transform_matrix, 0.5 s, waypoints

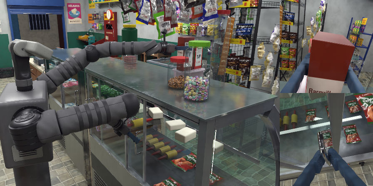R 552 116 914, 65 14 -74, 21 -98 0, 9. L 910 223 1421, 99 16 -4, 16 -99 0, 58. Camera 135 -1096 1596, 33 90 -30, 94 -34 0
right matrix: 0.728 0.205 0.655 0.552 0.150 -0.979 0.140 0.116 0.669 -0.004 -0.743 0.914; gripper: 0.009
left matrix: 0.042 0.157 0.987 0.910 0.008 -0.988 0.157 0.223 0.999 0.001 -0.043 1.421; gripper: 0.058

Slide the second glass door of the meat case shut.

right matrix: 0.728 0.204 0.655 0.565 0.150 -0.979 0.139 0.064 0.669 -0.003 -0.743 0.914; gripper: 0.000
left matrix: 0.043 0.157 0.987 0.910 0.009 -0.988 0.156 0.223 0.999 0.002 -0.043 1.421; gripper: 0.053
